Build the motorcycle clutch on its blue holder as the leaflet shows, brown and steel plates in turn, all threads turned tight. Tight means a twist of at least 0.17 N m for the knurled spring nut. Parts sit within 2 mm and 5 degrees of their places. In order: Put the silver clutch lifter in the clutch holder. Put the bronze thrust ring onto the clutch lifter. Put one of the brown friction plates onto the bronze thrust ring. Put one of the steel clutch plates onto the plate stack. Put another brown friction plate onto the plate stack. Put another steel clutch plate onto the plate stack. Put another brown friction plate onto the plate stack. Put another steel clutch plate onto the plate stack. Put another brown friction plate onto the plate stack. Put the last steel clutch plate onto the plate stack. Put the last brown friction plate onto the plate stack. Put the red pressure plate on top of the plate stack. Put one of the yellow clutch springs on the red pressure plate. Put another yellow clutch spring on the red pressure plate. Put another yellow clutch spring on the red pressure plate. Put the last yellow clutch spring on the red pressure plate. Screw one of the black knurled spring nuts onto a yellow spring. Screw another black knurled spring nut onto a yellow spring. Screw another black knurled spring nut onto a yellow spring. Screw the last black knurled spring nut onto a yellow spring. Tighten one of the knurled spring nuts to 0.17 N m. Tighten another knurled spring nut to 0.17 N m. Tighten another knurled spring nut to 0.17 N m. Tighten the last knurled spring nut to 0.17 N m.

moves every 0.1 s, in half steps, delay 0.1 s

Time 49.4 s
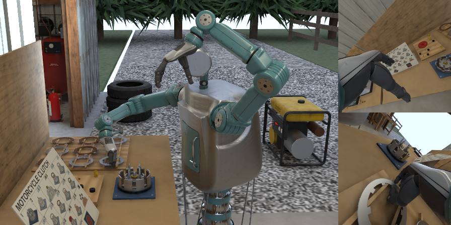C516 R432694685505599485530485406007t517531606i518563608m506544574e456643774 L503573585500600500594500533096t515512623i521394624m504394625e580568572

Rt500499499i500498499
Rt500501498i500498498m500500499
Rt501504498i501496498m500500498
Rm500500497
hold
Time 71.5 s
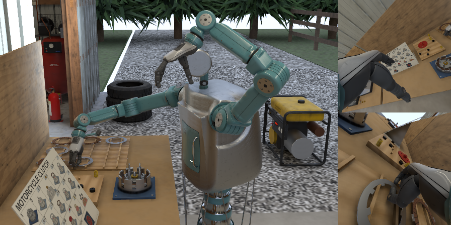C516 R390694683497599485484485403005t518532606i518561608m507543571e448643757 L503573585500600500594500533096t515512623i521394624m504394625e580567572

R500500500
R500486500
R502472498
R506462494i501495497
R516462486500498500500
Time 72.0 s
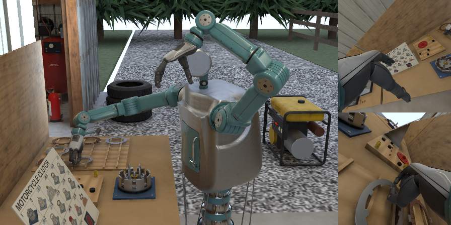C516 R390690683497599485484485403005t518532607i518560608m507543570e448641758 L503573585500600500594500533096t515512623i521394624m504394625e580568572

R535464471502496500500
R553468453504496500500
R567468441504494498500
R575466436504492498500e492478490
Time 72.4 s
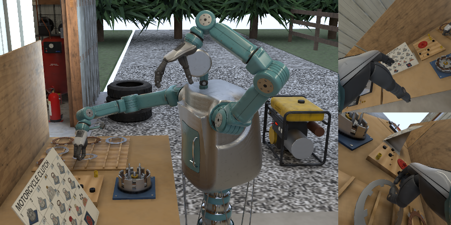C516 R399683676497599487486487402005t518532607i518560607m507543570e448638760 L503573585500600500594500533096t515512623i521394624m504394625e580567572

R577466434504492498500i501497499
R577466432506494500500
R579468432506494500500
R579470432504494498500
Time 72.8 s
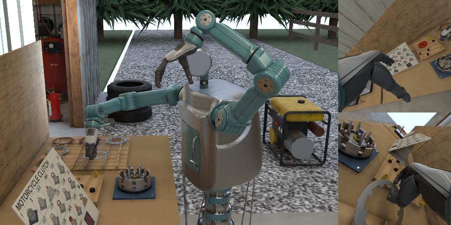C516 R415675662498600490491490401005t518532607i519560608m507543570e446634756 L503573585500600500594500533096t515512623i521394624m504394625e581567571

R579474432504492498500
R579476432504492498500e485480446
R582480430504494500500
R582484430506494500500
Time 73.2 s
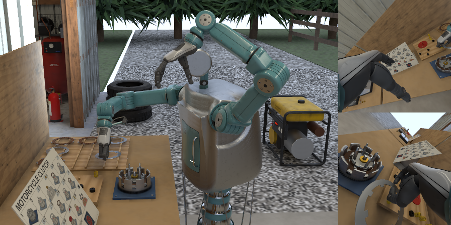C516 R432670647499600494496494400005t518532607i519560608m507543570e443631747 L503573585500600500594500533096t515512623i521394624m504394625e580567571

R582488430506492498500
R582490430504492498500
R579496432504494500500
R575498436504494500500e508488422
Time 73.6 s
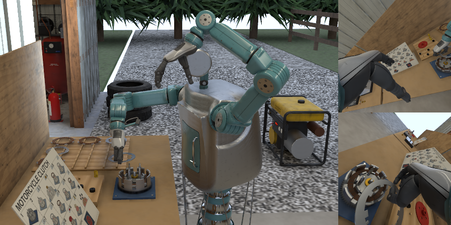C516 R450668632500600497501497400005t518532607i519560608m507543570e442628731 L503573585500600500594500533096t515512623i521394624m504394625e580567572

R563500447504494500500e509488436
R545500461502496500500
R524500481
hold
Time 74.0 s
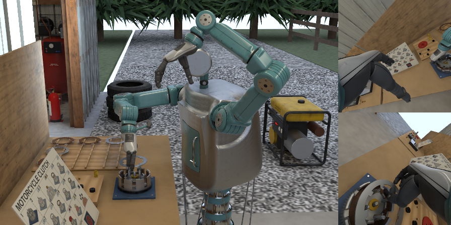C516 R462668622500600500504500400005t518532607i519560608m507543570e443626717 L503573585500600500594500533096t515512623i521394624m504394625e581567571

hold
hold
R500508500500504504500
R498516498498506510500
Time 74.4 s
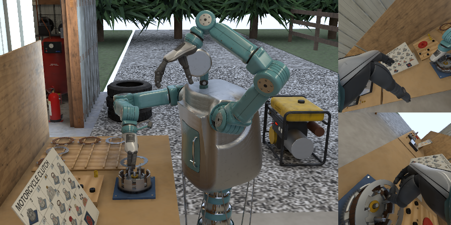C516 R462668622500600500504500400005t518532607i519560608m507543570e444627717 L503573585500600500594500533096t515512623i521394624m504394625e580567571

R500532498498506508500
R500544500
R502544500
R500536500
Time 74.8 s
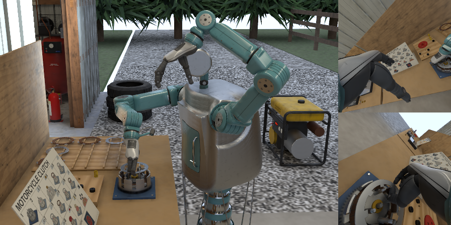C516 R462675622495600499501499400005t518532607i519560608m507543570e444630717 L503573585500600500594500533096t515512623i521394624m504394625e581567571

R500530500
R500522500
R500512500
hold
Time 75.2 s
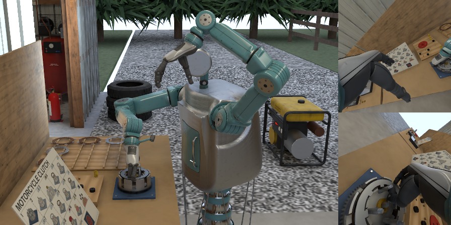C516 R462681622495600499501499400005t518532607i519560608m507543570e445633717 L503573585500600500594500533096t515512623i521394624m504394625e581567571

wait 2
R500500500t500501499i500499500
Rt499500500i500499500
Rt500499500i500501500
Rt500498500i500502500
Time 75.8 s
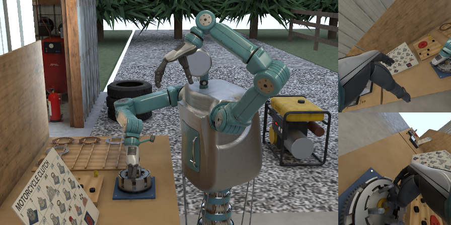C516 R462682622495600499501499400005t518532607i519560608m507543570e445634717 L503573585500600500594500533096t515512623i521394624m504394625e580567571

Rt500497500i500503500
Rt500497500i500503500
hold
Rt500498500
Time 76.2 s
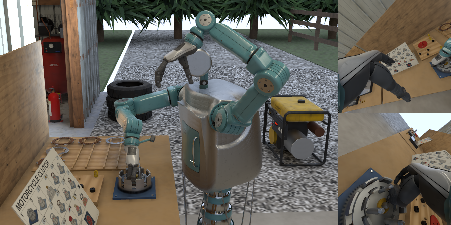C516 R462681622495600499501499400009t518529607i519562608m507543570e445634717 L503573585500600500594500533096t515512623i521394624m504394625e581567571

hold
hold
R498492502
R498472502
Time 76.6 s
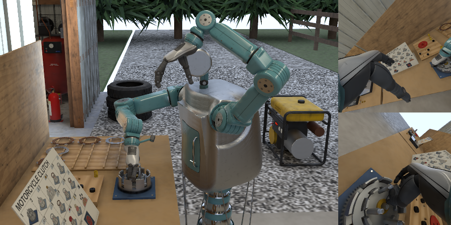C516 R462681622495600499501499400010t517528607i519563608m507543570e445634717 L503573585500600500594500533096t515512623i521394624m504394625e581567571

R500454500e494468500
R502450500t500501500i499501500m500500501
R494456510t500502499m500500503
R481464528500502500500
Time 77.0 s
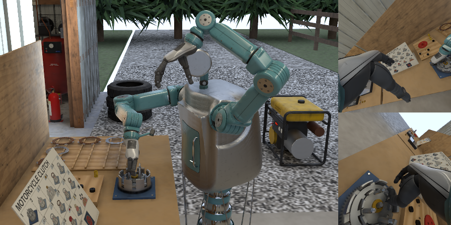C516 R462673622495600499501499400011t517527607i518564608m507543571e444628717 L503573585500600500594500533096t515512623i521394624m504394625e580567571

R469476551500504500500
R456486575498506500500m500500501
R448494591498508500500
R444498595500508498500
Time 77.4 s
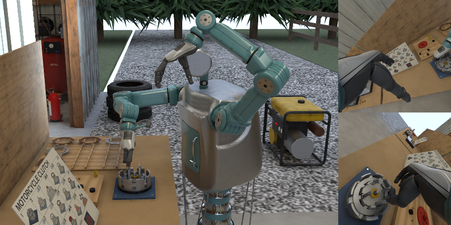C516 R456668632495600498498498400010t518529606i518564608m507543573e442626728 L503573585500600500594500533096t515512623i521394624m504394625e580567571

R444500595500508498500e506496602
R444504595500506498500e514496600
R444508595498506500500e522502596
R446510593498508500500e528504595
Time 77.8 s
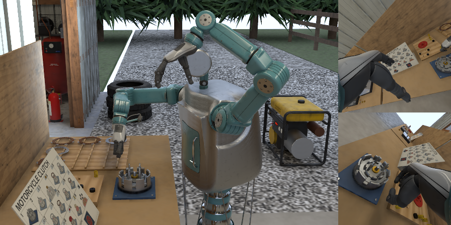C516 R444668652495600497493497400009t518529606i518564608m507543574e443626750 L503573585500600500594500533096t515512623i521394624m504394625e580568571

R446514593500508498500
R444514593500508498500
R444514595500508498500
R444514595500506500500
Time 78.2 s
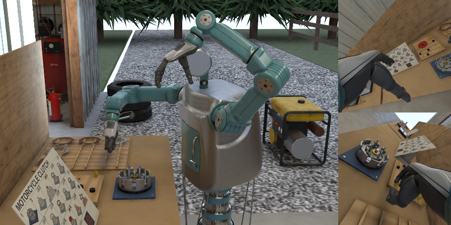C516 R432670672496600496487496401009t518529606i518564608m507543574e449627768 L503573585500600500594500533096t515512623i521394624m504394625e581567571

R444514595500506500500
R444514593498508500500
R444514593498508498500
R446516595500508498500
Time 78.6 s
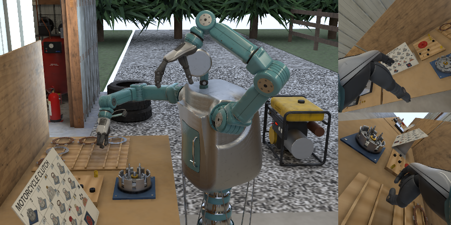C516 R420673692496600495482495402009t518529606i518564608m507543574e458628782 L503573585500600500594500533096t515512623i521394624m504394625e581567571

R444514595500508500500e527494531
R444514595500508500500e521490524
R444514593500506500500
R446514593498506500500
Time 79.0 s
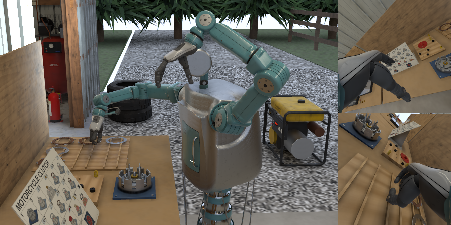C516 R408676712497600495476494403009t518529606i518564608m507543574e464627788 L503573585500600500594500533096t515512623i521394624m504394625e580567571

R446514593498508500500
R444514595500508500500
R444514595500508500500
R444514593500508498500
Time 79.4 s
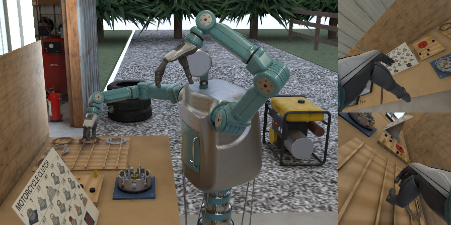C516 R397679732497600493471493405009t518529606i518564608m507543574e466628790 L503573585500600500594500533096t515512623i521394624m504394625e580568572

R448512587500506500500
R454512575500506500500
R469510553
R485504526
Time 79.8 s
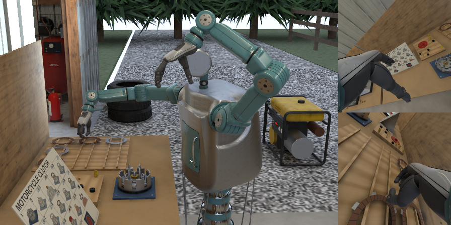C516 R386682751497600492467492406009t518529606i518564608m507543574e462630786 L503573585500600500594500533096t515512623i521394624m504394625e580568572

hold
hold
hold
R500522500500502500500t499496500i499504500
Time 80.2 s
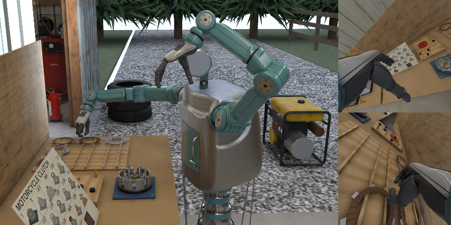C516 R384682754497600493466492406009t518529606i518564608m507543574e460631784 L503573585500600500594500533096t515512623i521394624m504394625e580568572

R500542498e500510496
R500548498t500497500e496512492
R498540500
R500532500
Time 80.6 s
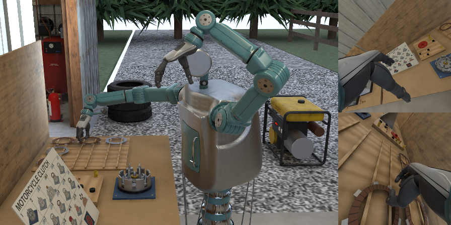C516 R384689754497600493465492407015t517526606i517568608m507543574e460632783 L503573585500600500594500533096t515512623i521394624m504394625e580567572

R500522500
R500510500
R500504500
hold
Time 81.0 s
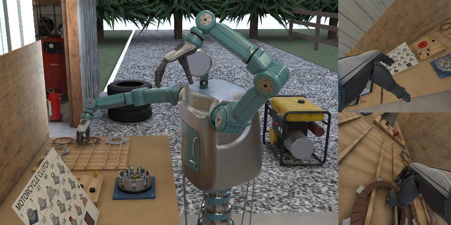C516 R384694754497600493465492407015t517526606i517568607m507543574e460634782 L503573585500600500594500533096t515512623i521394624m504394625e580567571

hold
Rt500505500i500495500
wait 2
Ri500496501
Ri500496501
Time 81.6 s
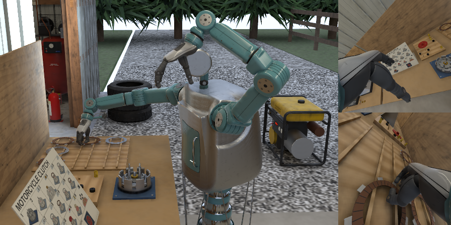C516 R384694754497600493465492407008t517530606i518564607m507543574e460635782 L503573585500600500594500533096t515512623i521394624m504394625e580567571

Rt500497500i500500501
Rt500501499i500498499m500500499
Rm500500498
Rt501504499i501496499
Rm500500498
hold
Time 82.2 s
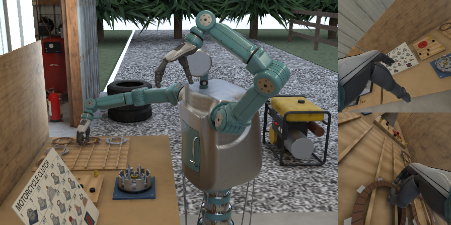C516 R384694754497600493465492407007t518530606i518562607m507543572e460635782 L503573585500600500594500533096t515512623i521394624m504394625e580567571

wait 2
Rt500502499
R502492500
R502472498
R508458484
R523458460500496500500
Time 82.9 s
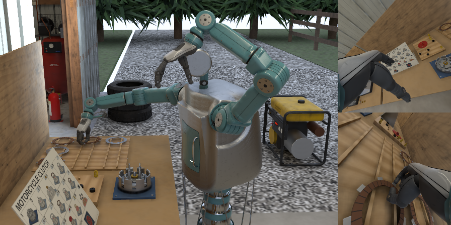C516 R384692754497600493465492407007t518531606i518562608m507543571e460633783 L502573585500600500594500533096t515512623i521394624m504394625e580567571

R537466437502494500500
R548474417502492500500
R554480407500492500500
R556482403500492498500e506488508
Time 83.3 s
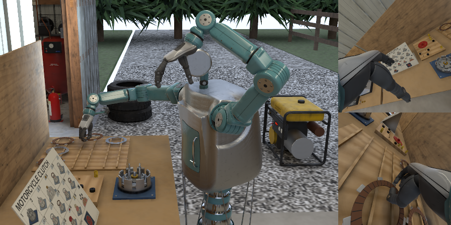C516 R391684741497600494469494405007t518531606i518562608m507543571e464630788 L503573585500600500594500533096t515512623i521394624m504394625e580567571

R556482403500492498500e500486502
R554480403500492500500
R556482403500492500500
R556482403502490498500
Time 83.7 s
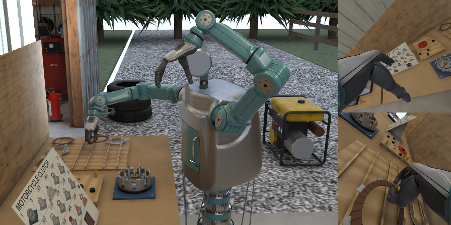C516 R403680721498600495474494404007t518531606i518562608m507543571e465628789 L503573585500600500594500533096t515512623i521394624m504394625e580567571

R554482405502490498500
R554482405500492500500
R556480405500492500500e469494465
R556480405500492500500
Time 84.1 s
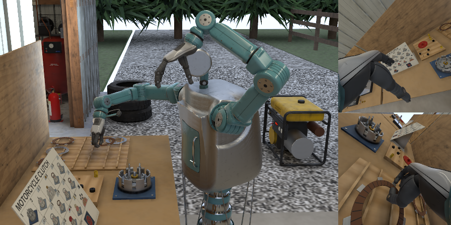C516 R415677701498600496480496402007t518531606i518562608m507543571e460628784 L503573585500600500594500533096t515512623i521394624m504394625e580567571

R556482405502492498500
R556482403502492498500
R556482403500492500500
R554482405500492500500e464494429
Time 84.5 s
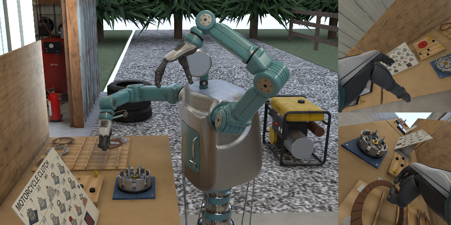C516 R427673681499600497486497401007t518531606i518562608m507543571e452628773 L503573585500600500594500533096t515512623i521394624m504394625e580567572

R556486405502490500500e464490421
R556488403502490500500e468492413
R556490403500492498500e474498411
R554490403500492500500e478494406
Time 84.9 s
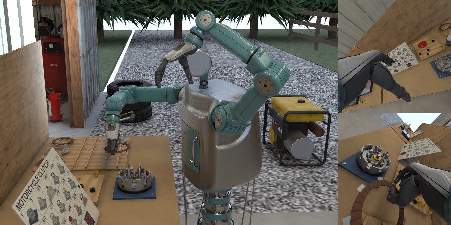C516 R439670660499600498493498400007t518531606i518562608m507543571e445626757 L503573585500600500594500533096t515512623i521394624m504394625e580567572

R556494405502492500500
R556494403502492500500
R556496405500492500500
R554500407500492500500
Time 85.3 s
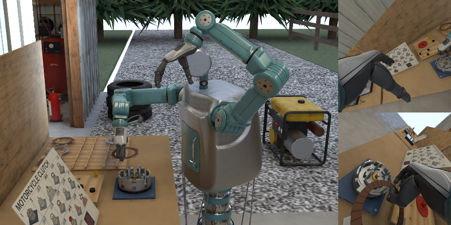C516 R450668640500600500499500400007t518531606i518562608m507543571e441625735 L502573585500600500594500533096t515512623i521394624m504394625e580568572

R548500419500492500500
R537500435500494500500e513494432
R525500459e511492456
R510500482
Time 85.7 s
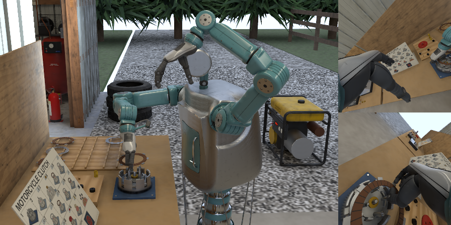C516 R461668622500600500504500400007t518531606i518562608m507543571e443625717 L503573585500600500594500533096t515512623i521394624m504394625e580567572

hold
hold
hold
R500504500496498504500
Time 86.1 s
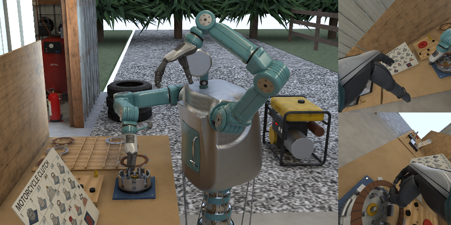C516 R462668620500600500504500400007t518531606i518562608m507543571e444624714 L502573585500600500594500533096t515512623i521394624m504394625e580567571

R502510502492496510500
R502518502492496512500
R500524502492498510500
R500536500
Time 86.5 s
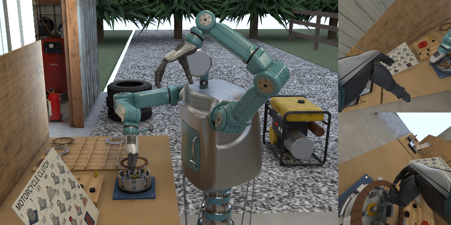C516 R462670620494600496506496400007t518531606i518562608m507543571e444626716 L503573585500600500594500533096t515512623i521394624m504394625e580567571

R502546500498498502500
R502542500
R500532500
R498526500
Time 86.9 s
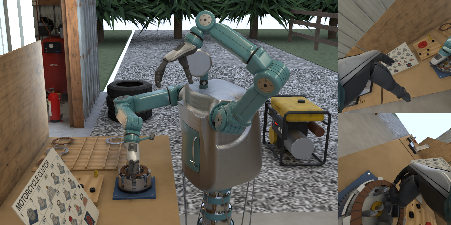C516 R462678620492599493508494400007t518531606i518562608m507543571e444631717 L503573585500600500594500533096t515512623i521394624m504394625e580567571

R500522500
R500514500
R500504500
hold
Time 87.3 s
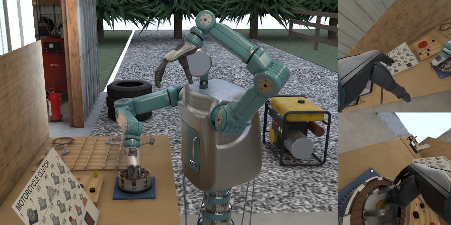C516 R462683620492599493508494400007t518531606i518562608m507543571e445634717 L503573585500600500594500533096t515512623i521394624m504394625e580567571

hold
Rt499501500i500498499
Rt499500500i500499500
Rt500499500i500501500
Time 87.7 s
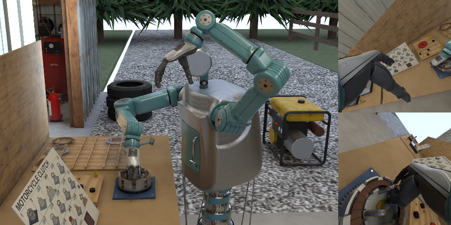C516 R462683620492599493508494400007t518531607i518562608m507543571e445634717 L503573585500600500594500533096t515512623i521394624m504394625e580567571

Rt500498500i500502500
Rt500497500i500503500
Rt500498499
Ri500502500m500500501
